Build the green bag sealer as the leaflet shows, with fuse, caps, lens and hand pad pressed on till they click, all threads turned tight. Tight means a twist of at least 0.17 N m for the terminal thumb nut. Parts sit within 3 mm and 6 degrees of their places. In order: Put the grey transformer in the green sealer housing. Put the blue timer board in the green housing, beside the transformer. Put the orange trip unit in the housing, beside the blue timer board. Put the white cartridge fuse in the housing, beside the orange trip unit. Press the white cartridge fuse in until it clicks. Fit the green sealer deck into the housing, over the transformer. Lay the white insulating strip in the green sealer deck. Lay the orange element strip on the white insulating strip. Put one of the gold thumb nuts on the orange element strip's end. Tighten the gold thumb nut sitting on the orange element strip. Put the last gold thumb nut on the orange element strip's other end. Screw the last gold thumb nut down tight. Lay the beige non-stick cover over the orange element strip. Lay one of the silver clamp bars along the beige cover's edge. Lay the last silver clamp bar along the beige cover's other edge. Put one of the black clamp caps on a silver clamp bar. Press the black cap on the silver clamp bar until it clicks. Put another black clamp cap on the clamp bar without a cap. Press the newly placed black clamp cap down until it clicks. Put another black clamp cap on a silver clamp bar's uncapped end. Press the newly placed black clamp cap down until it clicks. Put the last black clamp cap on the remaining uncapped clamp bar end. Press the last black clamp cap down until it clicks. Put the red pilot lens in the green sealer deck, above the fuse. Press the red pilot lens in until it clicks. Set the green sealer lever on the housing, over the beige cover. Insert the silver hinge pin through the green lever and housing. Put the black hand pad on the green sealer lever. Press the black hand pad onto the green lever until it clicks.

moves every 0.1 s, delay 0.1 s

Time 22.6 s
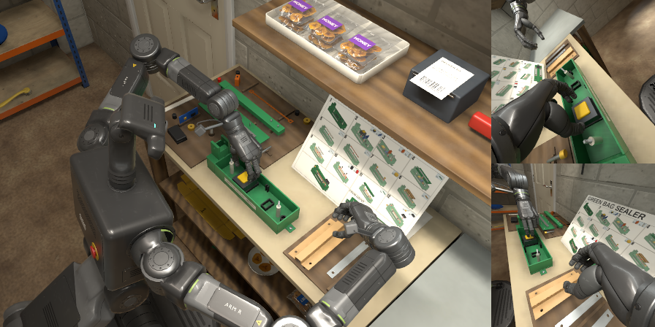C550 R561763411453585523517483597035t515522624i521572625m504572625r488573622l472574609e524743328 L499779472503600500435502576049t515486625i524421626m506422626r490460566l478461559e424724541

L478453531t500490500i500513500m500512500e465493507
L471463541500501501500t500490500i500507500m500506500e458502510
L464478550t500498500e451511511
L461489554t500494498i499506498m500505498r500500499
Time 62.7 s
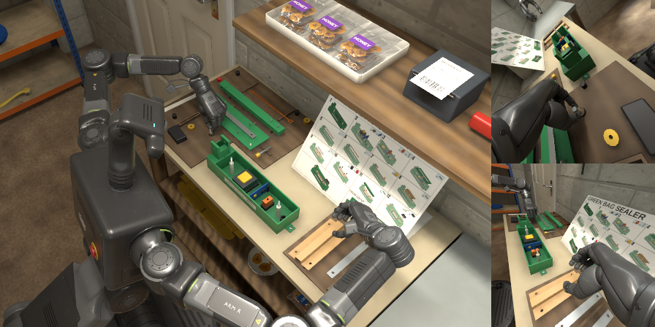C550 R561763411454586523517483597035t515522624i521572625m504572625r488573622l472574609e524743328 L471790526500600500435500576001t515466624i516444626m506456567r491460559l479460553e380743547

Lt500501500i500498500
Lt500502500i500498500
Lt500504500i499495500m500500501r500500501l501500501
Li499495500m500500502r500500502l500500503
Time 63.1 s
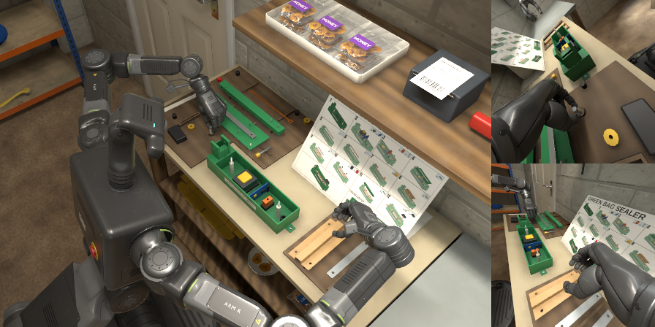C550 R561763411454586523517483597035t515522624i521572625m504572625r488573622l472574609e524743328 L471790526500600500435500576004t515468624i516441626m506456569r490460561l479460554e380743547

Lt500501500m500501503r500499503l500501504
Lm500501503r499499503
Lm500500502r500500502l500500502
L498499499m500500502r500500502l500500502
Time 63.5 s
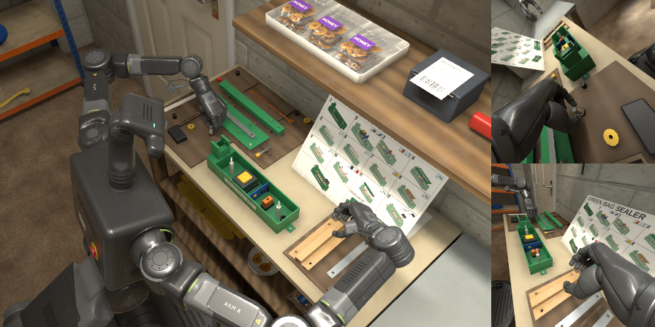C550 R561763411454586523517483597035t515522624i521572625m504572625r488573622l472574609e524743328 L471790526500600500435500576008t515470624i515437626m506457572r490459564l479461558e380743547

L497499499m500499502
Lr500500501
hold
Lt500498501i500504500
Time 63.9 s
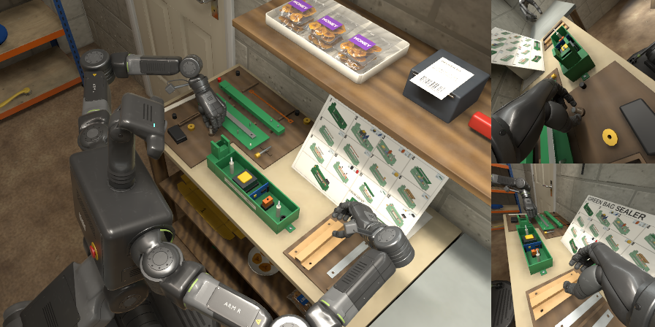C550 R561763411454586523517483597035t515522624i521572625m504572625r488573622l472574609e524743328 L470790526500600500435500576008t515470624i515436626m506457574r490459565l478461560e380743547

Lt500496501i500507500
Lt501495500
Lt500494500i501507500
hold
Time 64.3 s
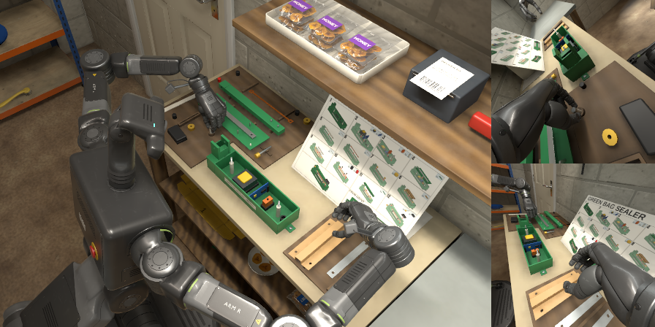C550 R561763411454586523517483597035t515522624i521572625m504572625r488573622l472574609e524743328 L470790526500600500435500576003t515467625i516442626m506456574r490459566l478461560e380743547

Lt500495499i501507498l500500499
Lt501491497i502510496m500500497r500500497l501500498
Lt501489496i502512495l501500497
Lt501487496i502512496m500500497r500500497
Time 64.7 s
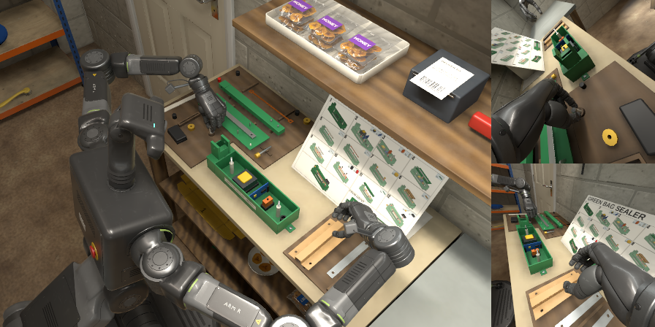C550 R561763411454586523517483597035t515522624i521572625m504572625r488573622l472574609e524743328 L470790526500600500435500576001t515466625i516443626m506456573r490459564l479461558e380743547

L499499500i502513496m500500497r500500497l501499497
Lm500500497
Lt502488496m500500497r500500497l500500498
Lm500500497r500500497l500500498
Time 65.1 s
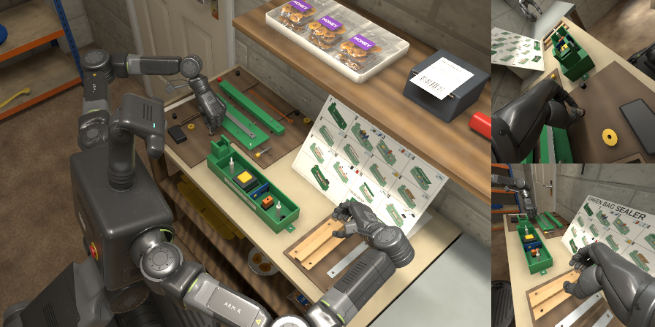C550 R561763411454586523517483597035t515522624i521572625m504572625r488573622l472574609e524743328 L470790526500600500435500576000t514465625i516444626m506456569r490460561l479460555e380743547

hold
L499495500m500500497r499499497l500499498
L500487500
L507479499500498500500m500500497l500499498
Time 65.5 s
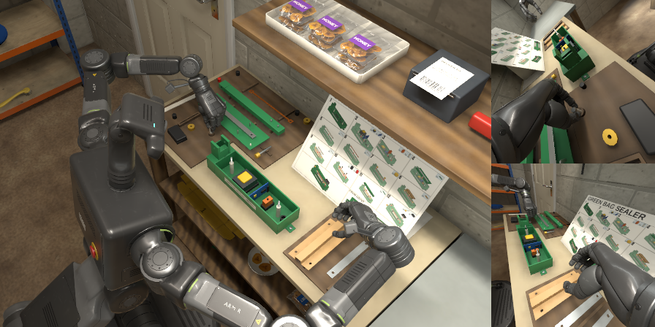C550 R561763411454586523517483597035t515522624i521572625m504572625r488573622l472574609e524743328 L470789526500600500435500576000t515465625i516443626m507456566r490459558l479460553e380743547

L518475498500495500500
L531472495500491500500m500499498r500499499l500499499e527484503
L543468493501487500500
L550467486501484499500
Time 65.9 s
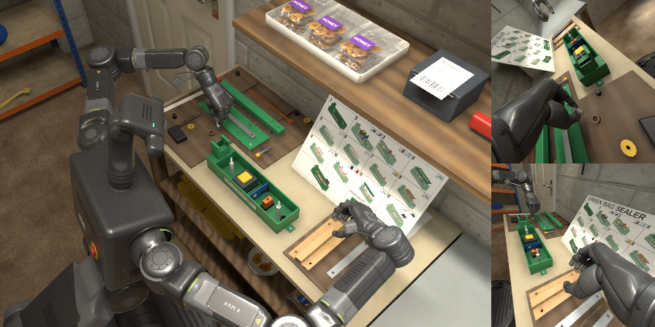C550 R561762411454586523517483597035t515522624i521572625m504572625r488573622l472574609e524743328 L477781525500600499430500571001t515465625i516444626m507456563r490459556l478459551e386739548

L552472476500482499500
L549479465500481499500e543477495
L544487456500482499500e541476492
L539493448500483499500e543476488
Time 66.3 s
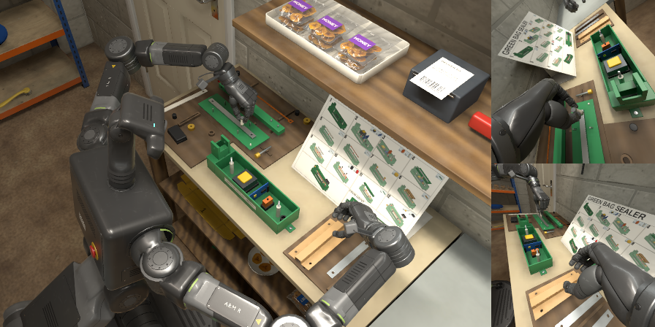C550 R561763411454586523517483597035t515522624i521572625m504572625r488573622l472574609e524743328 L500769514500600500413500550001t515465625i516444626m507455563r490458556l478459551e403731547

L536497445500483499500e546476484
L535499444500483499500e549476479
L535500445500483499500e551475473
L535500444500483499500e554476466
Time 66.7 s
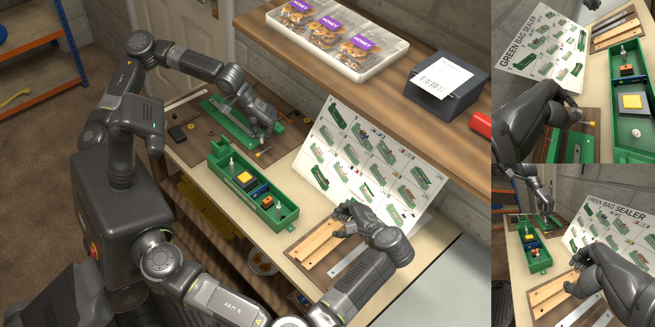C550 R561763411454586523517483597035t515522624i521572625m504572625r488573622l472574609e524743328 L515768492500600500404500529001t515465625i516444626m507455563r490458556l478459551e421721541

L535498445500483499500e552477461
L532499444500483499500e551481456
L527502443499482499500e548484451
L517506440499482499500e543487449
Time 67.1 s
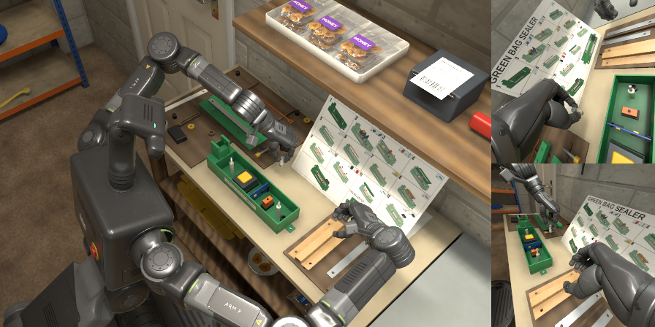C550 R561763411454585523517483597035t515522624i521572625m504572625r488573622l472574609e524743328 L529769470500600501400500506001t515465625i516444626m507455563r490458556l478459551e442711525

L506510438500482498500e538488446
L495511442500484498500e529490451
L488514449500486499500e524496457
L488516462499489500500e521508470
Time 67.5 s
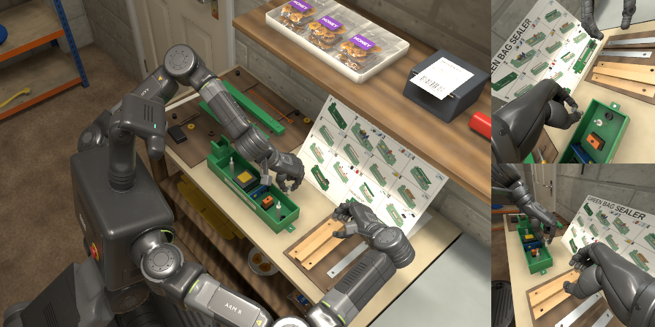C550 R561763411453585523517483597035t515522624i521572625m504572625r488573622l472574609e524743328 L531773446502600501402502482001t515465625i516444626m507455563r490458556l478459551e457706505

L492521477499493500500t503488497r500499500e520521484
L496522490e516525495
L497518497500499499500e511522501
L498511499e508517502
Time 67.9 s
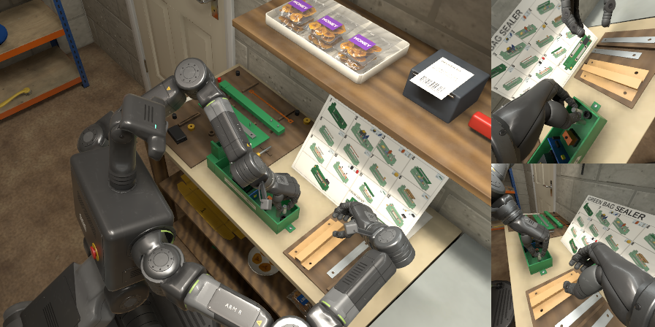C550 R561763411454586523517483597035t515522624i521572625m504572625r488573622l472574609e524743328 L529781437501600501403502474001t515466625i516444626m507455563r490457556l478459551e465712497

L498506500e505514502
Le503509502
hold
hold
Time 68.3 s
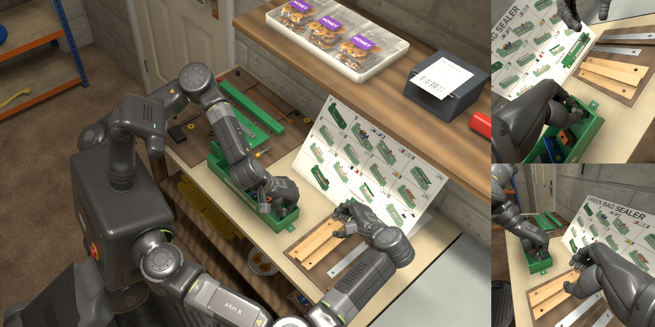C550 R561762411454586523517483597035t515522624i521572625m504572625r488573622l472574609e524742328 L529784437502600501404502474001t516466625i516444626m507455563r490457556l478459551e467717498

hold
hold
L499499500
hold
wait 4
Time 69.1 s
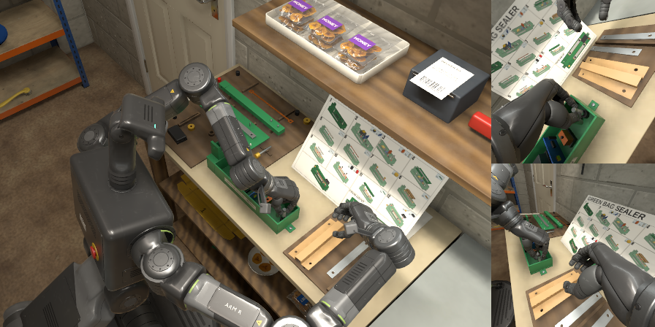C550 R561763411454585523517483597035t515522624i521572625m504572625r488573622l472574609e524743328 L529784437502600501404502474001t516466625i516444626m507455563r490457556l478459551e467717498

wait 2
L500500501501499500500e503506499
L500501501502499500500e504510500
Le504513502
L499500501
Le503513503
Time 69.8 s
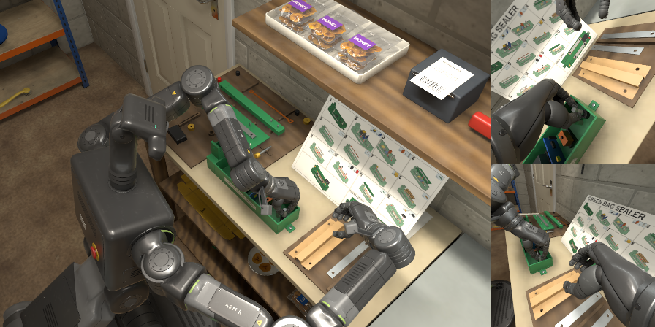C550 R561762411454585523517483597035t515522624i521572625m504572625r488573622l472574609e524743328 L529785437502600503404503473001t516466625i516444626m507455563r490457556l478459551e468720499

L499501501
Le503512502
L499500501
Le503514502
